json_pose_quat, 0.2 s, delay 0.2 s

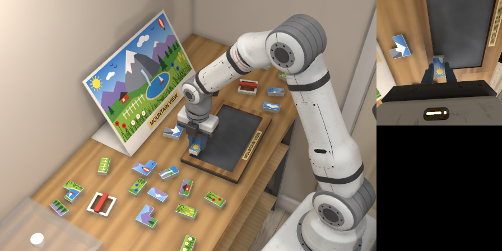R 513 -7 56, 0 0 -100, -97 -24 0, 27. Base. Camera -89 724 1136, 45 -52 -73, -75 -66 0
{"arm": {"position": [0.513, -0.007, 0.056], "rotation": [0.001, 0.786, -0.618, 0.000], "gripper": 0.027}, "base": [0.000, 0.000, 0.000]}

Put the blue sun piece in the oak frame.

{"arm": {"position": [0.512, -0.010, 0.048], "gripper": 0.022}}
